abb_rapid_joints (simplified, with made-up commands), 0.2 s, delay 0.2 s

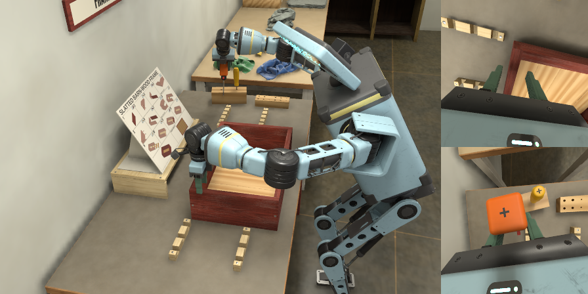R joints 132 51 -96 51 68 -94 86, 612 -614 219, 5 -43 -90, -100 -3 -4, 42. L joints 128 41 -95 76 -84 91 27, 609 291 160, 1 -1 -100, -14 -99 1, 50. Torso joints 368. Base. Camera 390 1494 1117, 10 -83 -55, -99 -10 -3
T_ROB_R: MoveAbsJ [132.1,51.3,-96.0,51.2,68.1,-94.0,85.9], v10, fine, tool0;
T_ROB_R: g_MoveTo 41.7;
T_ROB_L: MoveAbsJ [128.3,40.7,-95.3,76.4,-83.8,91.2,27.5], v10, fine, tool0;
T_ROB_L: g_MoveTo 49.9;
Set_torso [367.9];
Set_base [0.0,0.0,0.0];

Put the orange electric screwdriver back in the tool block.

T_ROB_R: MoveAbsJ [133.2,47.7,-99.5,45.5,59.1,-92.0,81.5], v150, fine, tool0;
T_ROB_R: g_MoveTo 31.9;
T_ROB_L: MoveAbsJ [128.3,40.7,-95.3,76.4,-83.8,91.1,27.5], v10, fine, tool0;
Set_base [0.1,0.0,0.0];
